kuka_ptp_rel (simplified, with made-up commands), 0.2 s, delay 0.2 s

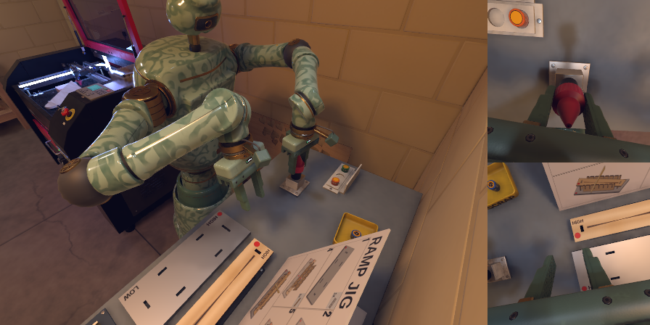R joints 100 66 -69 119 -139 124 19, 487 -321 163, 28 -5 -96, -19 -98 0, 40. L joints 116 -7 -105 67 -99 96 -159, 514 -84 88, 0 0 -100, -34 -94 0, 40. Torso joints 249. Base. Camera 667 -639 576, -41 65 -64, 86 50 -4

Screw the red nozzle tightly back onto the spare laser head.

L: PTP_REL {A1 -0.06, A2 0.03, A3 0.11, A4 0.06, A5 -0.19, A6 0.06, A7 4.28}
L: GRIP(54.7)
